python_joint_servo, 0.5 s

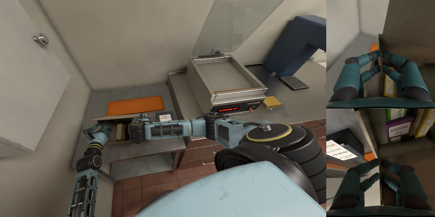R joints 34 29 -68 104 -4 -90 11, 512 -141 174, 66 -29 -70, 54 83 16, 0, tips 19 -8 129, 19 4 127, -19 5 128, -19 -8 128. L joints 1 1 -18 87 16 -13 85, 590 57 178, 90 -36 -25, -32 -93 18, 0, tips 19 6 125, 19 -8 128, -19 -5 125, -19 7 126. Torso joints 858. Base. Head -31 50. Camera 118 -40 754, 54 -33 -77, -52 -85 0
right.servo_j([0.592, 0.506, -1.188, 1.823, -0.069, -1.570, 0.196])
right.gripper.move(0.000)
right.move_thumb(0.019, -0.008, 0.129)
right.move_index(0.019, 0.004, 0.127)
right.move_middle(-0.019, 0.005, 0.128)
right.move_ring(-0.019, -0.008, 0.128)
left.servo_j([0.020, 0.012, -0.319, 1.523, 0.286, -0.232, 1.478])
left.gripper.move(0.000)
left.move_thumb(0.019, 0.006, 0.125)
left.move_index(0.019, -0.008, 0.128)
left.move_middle(-0.019, -0.005, 0.125)
left.move_ring(-0.019, 0.007, 0.126)
torso.move(0.858)
base.move(0.000, 0.000, 0.000)
head.move(-0.549, 0.881)

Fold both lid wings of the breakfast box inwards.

right.servo_j([0.598, 0.544, -1.361, 1.837, -0.242, -1.563, 0.153])
right.gripper.move(0.001)
right.move_thumb(0.019, 0.015, 0.114)
right.move_index(0.019, -0.026, 0.103)
right.move_middle(-0.019, -0.025, 0.104)
right.move_ring(-0.019, 0.027, 0.101)
left.servo_j([0.033, 0.152, -0.445, 1.382, 0.314, 0.138, 1.446])
left.move_thumb(0.019, 0.004, 0.124)
left.move_index(0.019, -0.007, 0.128)
left.move_ring(-0.019, 0.007, 0.127)
head.move(-0.547, 0.880)
